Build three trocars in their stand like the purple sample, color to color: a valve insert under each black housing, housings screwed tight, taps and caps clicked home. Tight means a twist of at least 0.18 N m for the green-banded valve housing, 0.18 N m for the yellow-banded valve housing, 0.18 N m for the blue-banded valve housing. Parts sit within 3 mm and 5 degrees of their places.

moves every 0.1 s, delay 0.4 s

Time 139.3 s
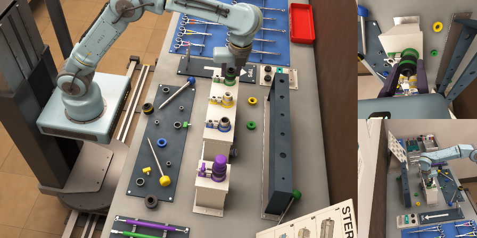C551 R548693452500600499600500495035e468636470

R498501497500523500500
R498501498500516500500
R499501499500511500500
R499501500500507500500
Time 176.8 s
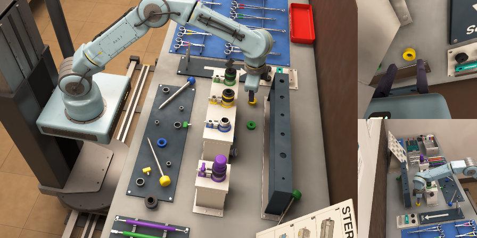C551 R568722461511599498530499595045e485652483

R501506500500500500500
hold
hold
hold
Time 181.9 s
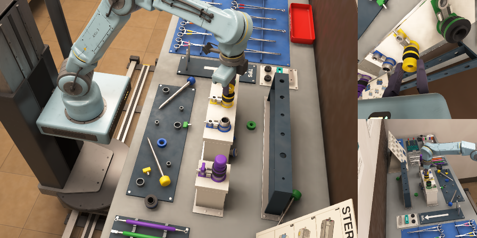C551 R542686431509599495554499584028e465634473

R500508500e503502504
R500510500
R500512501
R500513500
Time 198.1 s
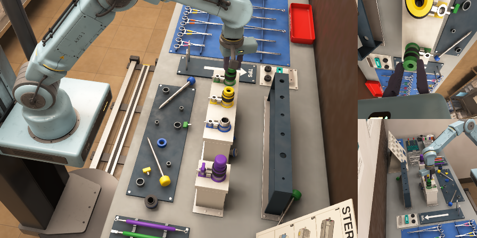C551 R540685451499600500402499479028e467602432

R500508500500500500500
R500510500
R500512500
R500513500
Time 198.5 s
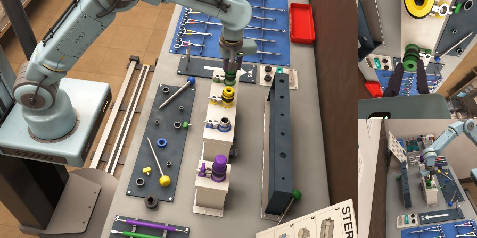C551 R540687451500600500402500479028e467603432

R500514500
R501501500500500501500
hold
hold
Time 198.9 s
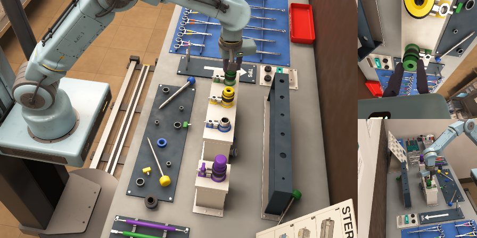C551 R540687451501600500402501479028e467602431

hold
hold
hold
R500501500500500501510
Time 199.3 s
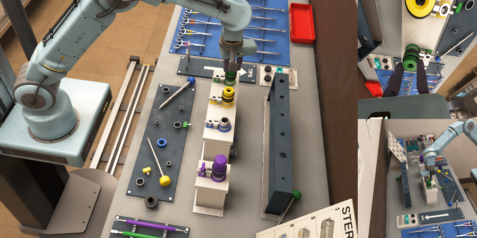C551 R540687451500600500402500479028e467603431

hold
hold
hold
R499501500
R498502500
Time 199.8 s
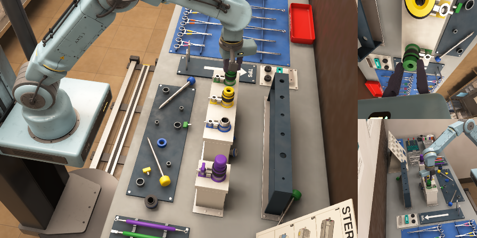C551 R540687451500600500402500479031e467603431

R497500500
hold
hold
hold
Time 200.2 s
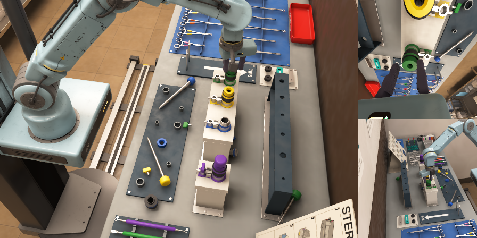C551 R540687451499600500402499479038e467603431

R499494499
R497488497
R491485490501498499500
R484487482502497499500
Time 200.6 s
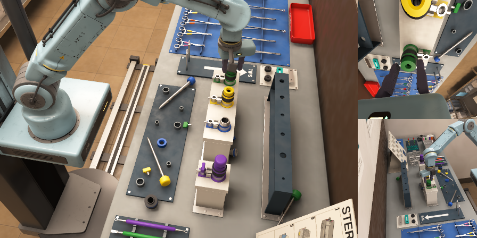C551 R539687451499600500402500479038e467602431

R475495473503497499500
R468504466503496499500
R464511462504495499500
R462516459505495499500
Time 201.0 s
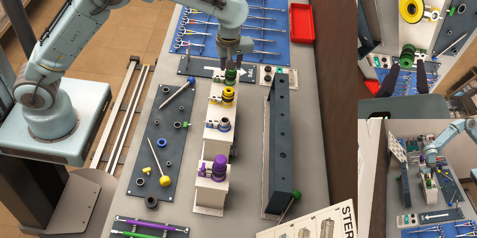C551 R537682448500600501403501477038e464599430

R464519456505495499500
R467520455505495499500
R469521454505496501500
R471521454505497502504
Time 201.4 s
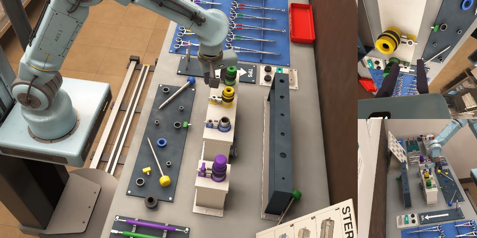C551 R523685432502600507404504471038e453592421

R473523452505498503500
R474524450505499504500
R477525450504499505500
R478525450504500505500
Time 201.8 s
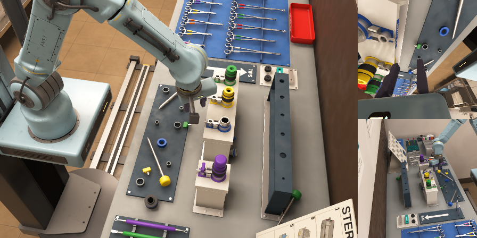C551 R508693412501599515406507465038e445589409

R480525452503501504500
R481525454503501504500
R485522465502500503500
R488520475501500502500
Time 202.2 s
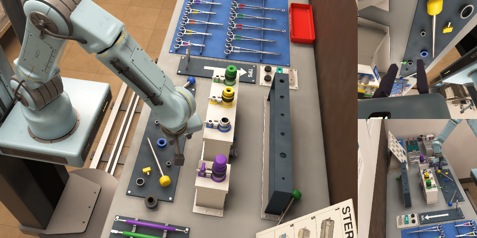C551 R498704390495597522407504464042e445593394

R493513487
R498507495e499505491
R499503500
R500502500
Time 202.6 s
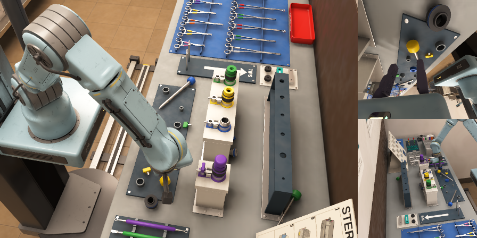C551 R490714373491596526406501465042e446601380

hold
R500500500
hold
hold
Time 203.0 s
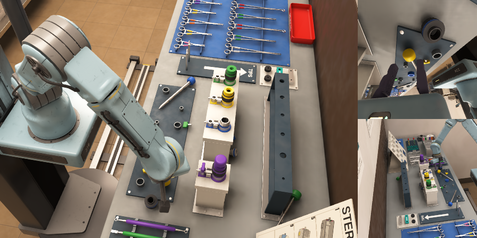C551 R489718370490596526406500465042e446603376

R500505502
R499510503
R498513504
R498514504500499500500
R499513504
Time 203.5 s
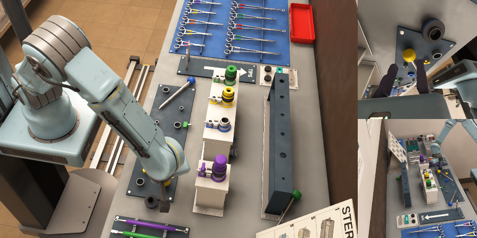C551 R489718370490596526406500465042e446603376

R500511503
hold
R499502501
hold
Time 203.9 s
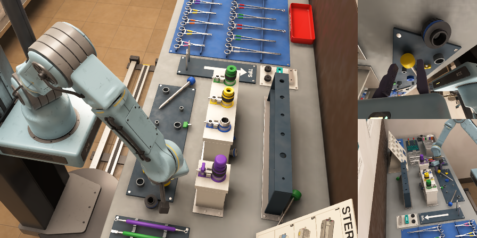C551 R488724372490596526407500464042e449606374

R500500500
hold
hold
R502502501
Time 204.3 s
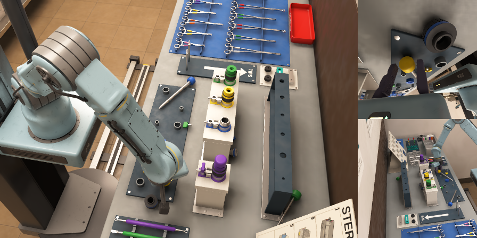C551 R488726373490596526407500464042e450607373

R503503502500500500460
R502502501500500500460
R501501500500500500460
R500500500
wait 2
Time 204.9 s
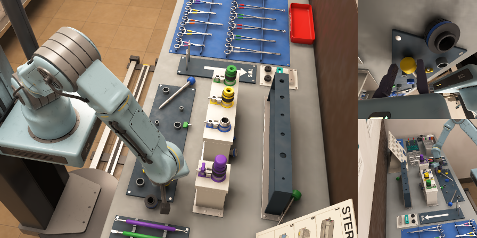C551 R488727373490596526407500464040e451608373

hold
hold
R501494499
R501485498
